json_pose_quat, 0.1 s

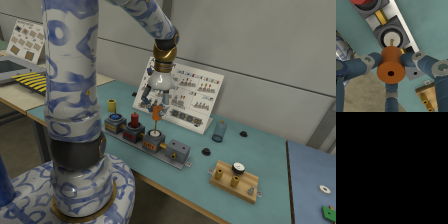R 377 -18 184, 0 0 -100, 50 -87 -1, 29, tips 0 -23 146, 19 10 146, -20 11 146. Base. Camera -152 -301 510, 80 36 -48, 47 -87 13
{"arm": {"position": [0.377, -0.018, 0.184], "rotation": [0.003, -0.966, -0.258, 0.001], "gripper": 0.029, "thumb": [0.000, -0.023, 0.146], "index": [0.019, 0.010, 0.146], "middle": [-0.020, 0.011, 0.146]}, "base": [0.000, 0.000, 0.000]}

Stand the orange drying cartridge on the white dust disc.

{"arm": {"position": [0.378, -0.017, 0.174], "gripper": 0.014, "thumb": [0.000, -0.014, 0.142], "index": [0.005, 0.004, 0.140], "middle": [-0.006, 0.003, 0.140]}}
